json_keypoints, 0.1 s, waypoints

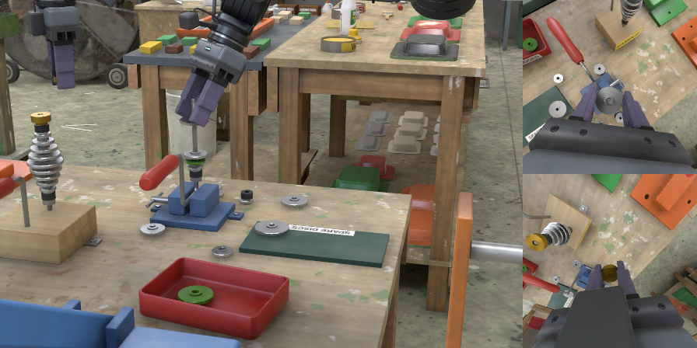R 345 -303 232, 0 0 -100, -73 -68 0, 27. L 318 -86 180, 35 -36 -86, -71 -70 0, 46. Base. Camera 1508 345 513, -91 -24 -33, -25 97 0
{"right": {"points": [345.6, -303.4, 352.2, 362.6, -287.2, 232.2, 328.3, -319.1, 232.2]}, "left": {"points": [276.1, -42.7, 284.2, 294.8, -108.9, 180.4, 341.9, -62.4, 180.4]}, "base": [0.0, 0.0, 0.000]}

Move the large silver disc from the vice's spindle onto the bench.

{"right": {"points": [344.7, -303.0, 352.9, 351.9, -296.0, 232.9, 337.3, -309.6, 232.9]}, "left": {"points": [273.2, -33.4, 344.2, 296.0, -95.9, 240.4, 335.7, -56.1, 240.4]}, "base": [-0.2, 0.3, 0.000]}
